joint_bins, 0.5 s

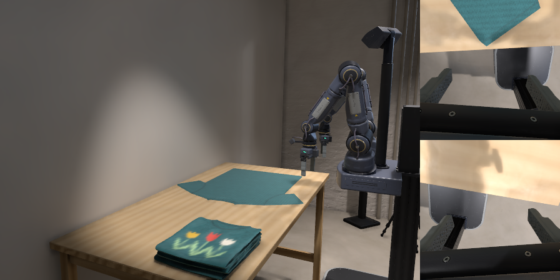R joints 8 13 9 135 -38 38 17, 302 -222 173, 0 0 -100, 26 -97 0, 110. L joints -3 8 -14 137 -31 35 6, 286 268 172, 0 0 -100, -14 -99 0, 110. Torso joints 585. Base. Camera -88 2027 604, 46 -87 -16, -88 -47 0

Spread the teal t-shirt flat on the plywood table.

128 126 128 130 128 128 128 255 128 126 128 130 127 128 128 255 128 187 131 128
